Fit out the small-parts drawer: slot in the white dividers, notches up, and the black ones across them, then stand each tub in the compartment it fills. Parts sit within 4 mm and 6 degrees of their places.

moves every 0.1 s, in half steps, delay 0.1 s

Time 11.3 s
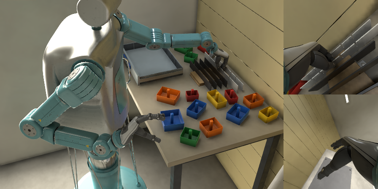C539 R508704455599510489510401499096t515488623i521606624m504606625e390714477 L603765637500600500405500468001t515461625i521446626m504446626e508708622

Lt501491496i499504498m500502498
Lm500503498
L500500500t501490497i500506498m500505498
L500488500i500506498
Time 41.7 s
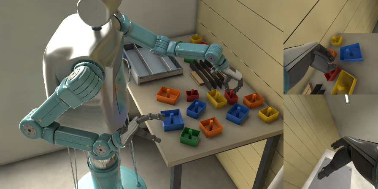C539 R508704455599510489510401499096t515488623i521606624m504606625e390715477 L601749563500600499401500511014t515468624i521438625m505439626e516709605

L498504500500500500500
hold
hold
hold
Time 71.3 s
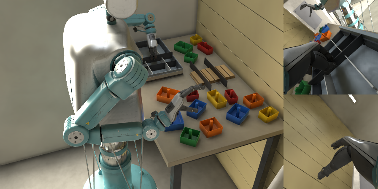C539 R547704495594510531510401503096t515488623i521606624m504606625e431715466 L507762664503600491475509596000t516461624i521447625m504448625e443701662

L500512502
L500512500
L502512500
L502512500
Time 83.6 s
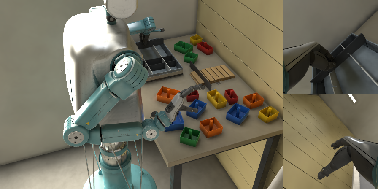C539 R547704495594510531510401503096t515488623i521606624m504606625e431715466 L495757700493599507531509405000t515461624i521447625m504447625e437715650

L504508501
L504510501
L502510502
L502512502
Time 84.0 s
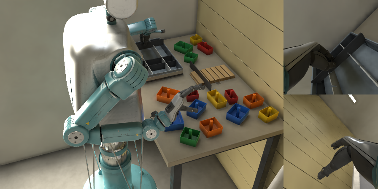C539 R547704495594510531510401503096t515488623i521606624m504606625e431715466 L495759700490599506530509405000t515461624i521447625m504447625e438716650

L502512502
L502512502
L502512500
L502512500
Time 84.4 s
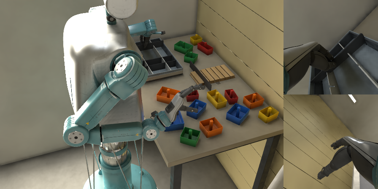C539 R547704495594510531510401503096t515488623i521606624m504606625e431715466 L495761701490599507530509405000t515461624i521447625m504447625e438716650

L502512502
L502512502
L502510500
L502510500
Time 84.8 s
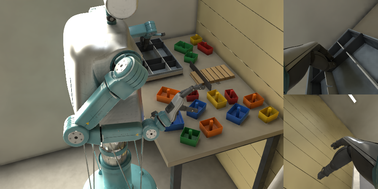C539 R547704495594510531510401503096t515488623i521606624m504606625e431715466 L495764701490599506530509405000t515461624i521447625m504447625e439717649

L502512502
L502512502
L502508502
hold
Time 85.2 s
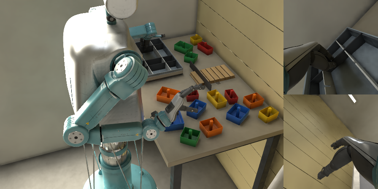C539 R547704495594510531510401503096t515488623i521606624m504606625e431715466 L495766701490599506530509405000t515461624i521447625m504447625e439718648

L502502500
hold
Lt503493498m500503499
Lt501497499i500502499m500501499
L502500500t500501500i500499500m500499500
Lt500501500
Lt500502500i500498500m500498500
Lt500502500i500498500m500498500
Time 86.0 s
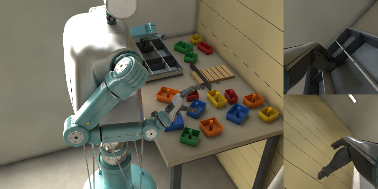C539 R547704495594510531510401503096t515488623i521606624m504606625e431715466 L496767701490599507530509405002t515463624i521446626m504446625e439718648

Lt500504500i500496500m500496500
Lt500504500i500494500m500494500
hold
L500496500
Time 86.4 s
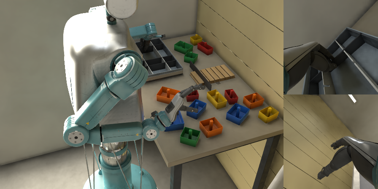C539 R547704495594510531510401503096t515488623i521606624m504606625e431715466 L496767701490599507530509405011t515467624i521441625m504441625e439718648

L498484500
L500466500500502500500
L505444495500504500500e494482518
L518432482500512500500e498480519
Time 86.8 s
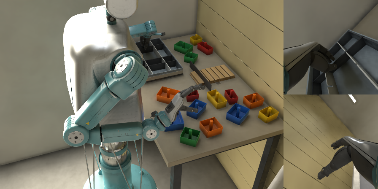C539 R547704495594510531510401503096t515488623i521606624m504606625e431715466 L496761700490599507530509405014t515467624i521439625m504439625e438717649

L540434460498524500500e505486513
L559448444498534498500e514492507
L569470434498540498500e519500502
L573486431498542498500e524506499
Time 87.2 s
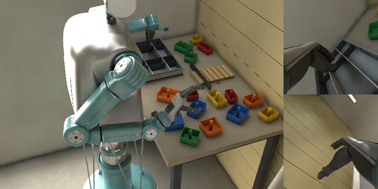C539 R547704495595510531510401503096t515488623i521606624m504606625e431714466 L505749691492599508511509401014t515467624i521439625m504439625e439714652

L574496428495542497500e527510494
L576498428495544497500e531510493
L576500428496544499500e533510493
L576502428496544499500e537510490
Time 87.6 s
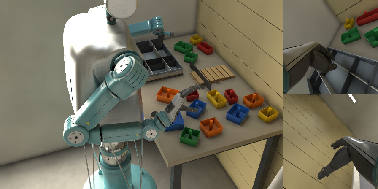C539 R547704495595510531510401503096t515488623i521606624m504606625e431715466 L521748676496600508479506402014t515467624i521439625m504439625e445716651

L577500430495544497500e539508489
L577500430495544497500e541508489
L575500430496544499500e544506488
L576502428496544499500e546504486
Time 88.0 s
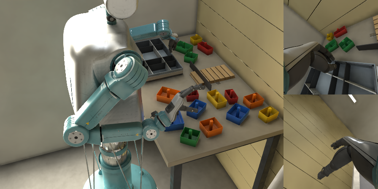C539 R547704495595510531510401503096t515488623i521606624m504606625e431715466 L538748660499600506449504414014t515467624i521439625m504439625e454717649

L576500428496544499500
L577500430496544499500
L575500430496544499500
L575506430496544499500
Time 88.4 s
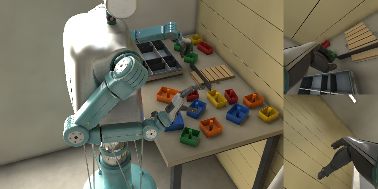C539 R547704495595510531510401503096t515488623i521606624m504606625e431715466 L554748645500600503424502435014t515467624i521439625m504439625e465718645

L575514430496542501500
L570526436496538501500
L556540447498532500500
L537546463498524498500
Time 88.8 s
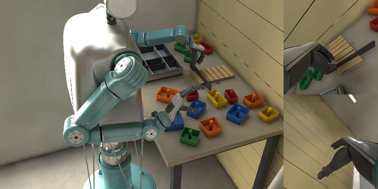C539 R547704495595510531510401503096t515488623i521606624m504606625e431715466 L569752630499600501408500460014t515467624i521439625m504439625e476718640

L518536482498512498500
L507522494
L502512500500500500500
hold
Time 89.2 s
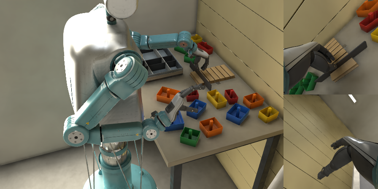C539 R547704495594510531510401503096t515488623i521606624m504606625e431715466 L573759627500600500405500468014t515467624i521439625m504439625e479718636

hold
L498512500
L498524500500500498500t500497500i500503500m500503500
L498530500t500495500i500505500m500505500
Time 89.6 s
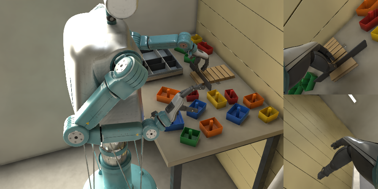C539 R547704495594510531510401503096t515488623i521606624m504606625e431715466 L573761627500600500405500468014t515467624i521439626m504439625e479719636

L500526500t500495500i500506500m500505500
L500518500t500495500i500506500m500505500
L500512500t500496500i500506500m500505500
L500506500t500496500m500505500
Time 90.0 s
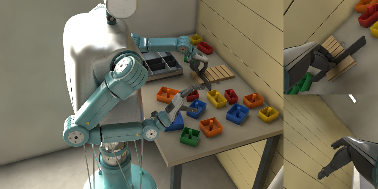C539 R547704495594510531510401503096t515488623i521606624m504606625e431715466 L573765627500600500405500468002t515462624i521446626m504445626e478720635

Lt501497499i500503498m500501499
Lt501493497i499505497
Lt501491496i499505497m500501498
Lt501491497i499506498m500503499
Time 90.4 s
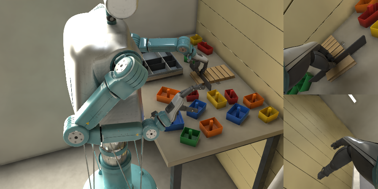C539 R547704495594510531510401503096t515488623i521606624m504606625e431715466 L573766627500600500405500468000t515461624i521447625m504446625e478720635

hold
L500494500i500507498
L500484500
L500462500
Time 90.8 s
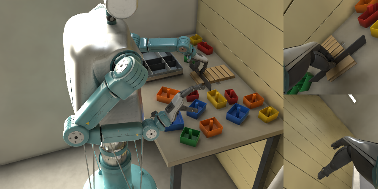C539 R547704495594510531510401503096t515488623i521606624m504606625e431715466 L573765627500600500405500468000t515461624i521447626m504447625e478720635

L500436500
L490420508500494500500e506478525
L473420524502482502500
L455438539502472502500
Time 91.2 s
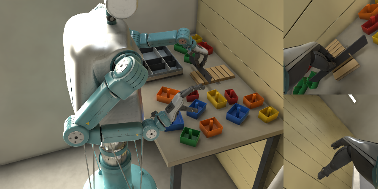C539 R547704495594510531510401503096t515488623i521606624m504606625e431715466 L571752628500600500406501465000t515461624i521448626m504447625e479718638

L444458545500468502500
L441476550500464502500
L441490550502464502500
L443496547502464502500
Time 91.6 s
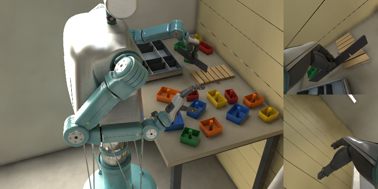C539 R547704495594510531510401503096t515488623i521606624m504606625e431715466 L560743638500600501418500443000t515461624i521448626m504447625e473717643

L443498549502464502500
L441500550503464503500
L441502550501464504500
L443500547501464504500
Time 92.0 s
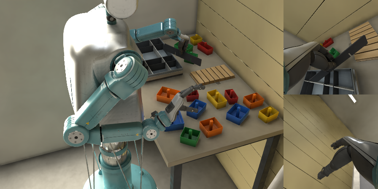C539 R547704495594510531510401503096t515488623i521606624m504606625e431715466 L547743648498600502436500424000t515461624i521448626m504447625e465718645

L443500549502464502500
L441500550502464502500e467494516
L441500550501464504500
L443500547501466504500
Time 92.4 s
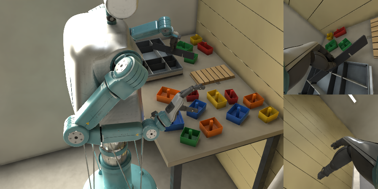C539 R547704495594510531510401503096t515488623i521606624m504606625e431715466 L535743659496600502458500409000t515461624i521448626m504447625e458717648

L443500547501466504500
L441500550501464504500
L441500550500464502500
L443500549500464502500
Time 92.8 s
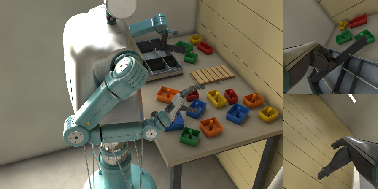C539 R547704495594510531510401503096t515488623i521606624m504606625e431715466 L522743670494600501483500401000t515461624i521448626m504447625e452716650

L441500550501464504500
L441502550501464504500
L441506550500464502500e472484514
L445510547500466502500e472476521
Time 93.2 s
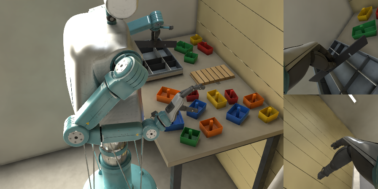C539 R547704495594510531510401503096t515488623i521606624m504606625e431715466 L510744680492600499510500400000t515461624i521448626m504447625e446716651

L452516541500470502500e476484513
L464518531500478502500
L478516519500486502500
L490512508
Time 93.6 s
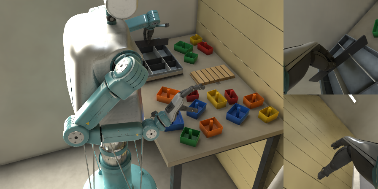C539 R547704495594510531510401503096t515488623i521606624m504606625e431715466 L501747688491600497529500404000t515461624i521448626m504447625e441713653

L497506503
L500502500
hold
hold
L500502500502498502500
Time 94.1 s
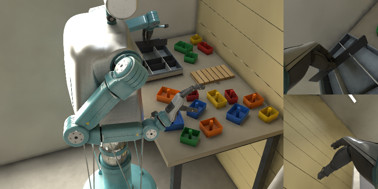C539 R547704495594510531510401503096t515488623i521606624m504606625e431715466 L500748689491600497530500405000t515461624i521448626m504447625e441713653

L500506500507498505500
L500510498510496508500e507498503
L500510498510496506500e507494505
L500506500505498503500
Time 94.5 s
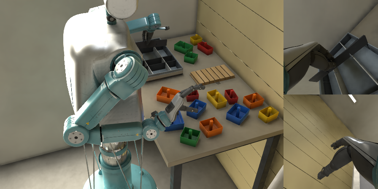C539 R547704495594510531510401503096t515488623i521606624m504606625e431715466 L499750689487599502532506406000t515461624i521448626m504447625e442713653

L502504500
L502506500
L500508500
L500510500
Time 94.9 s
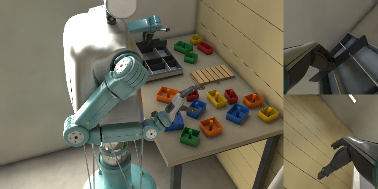C539 R547704495594510531510401503096t515488623i521606624m504606625e431714466 L500751689486599504533508406000t515461624i521448626m504447625e442713653

L500512500
L500512500
L500510500
hold
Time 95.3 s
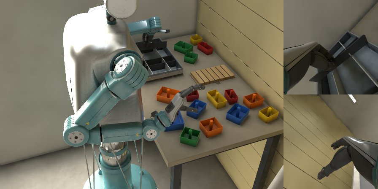C539 R547704495594510531510401503096t515488623i521606624m504606625e431715466 L499753689486599503533508406000t515461624i521448626m504446626e442713653

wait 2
L502502500
L502506500
L502510500502502500500
L500510500503502497500
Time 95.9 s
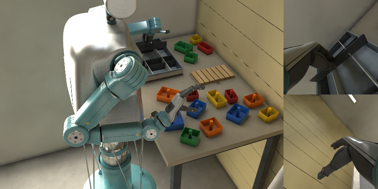C539 R547704495594510531510401503096t515488623i521606624m504606625e431714466 L499754689486599503533508406000t514461624i521448626m504446626e442714652

L500508500503500495500
L500506500501500494500
L500506500501500494500
L500508500501500496500
